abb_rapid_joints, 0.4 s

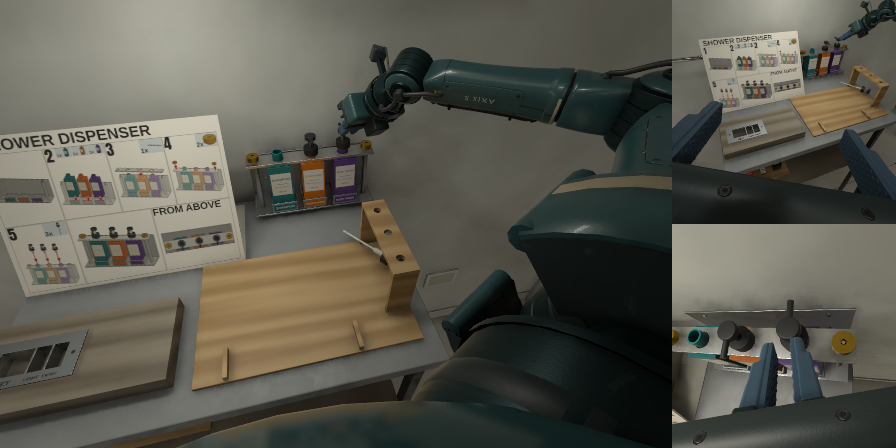R joints 96 82 -99 101 -114 47 43, 548 -472 219, 71 -7 -70, -20 -97 -10, 14. L joints -31 52 85 133 -47 82 -33, 261 330 405, 62 -72 -32, -79 -59 -18, 110. Torso joints 483. Base. Head -40 44. Camera 92 -53 535, 55 -46 -69, -64 -77 0
T_ROB_R: MoveAbsJ [95.8,82.3,-98.8,101.1,-113.6,46.8,42.7], vmax, fine, tool0;
T_ROB_R: g_MoveTo 13.8;
T_ROB_L: MoveAbsJ [-30.9,51.7,84.7,132.8,-47.4,81.6,-33.4], vmax, fine, tool0;
T_ROB_L: g_MoveTo 110.0;
Set_torso [483.0];
Set_base [0.0,0.0,0.0];
Set_head [-40.1,43.9];

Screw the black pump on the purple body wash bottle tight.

T_ROB_R: MoveAbsJ [101.6,74.0,-100.8,99.1,-115.3,67.4,57.0], vmax, fine, tool0;
T_ROB_R: g_MoveTo 0.0;
T_ROB_L: MoveAbsJ [-30.9,51.7,84.8,132.8,-47.3,81.6,-33.3], vmax, fine, tool0;
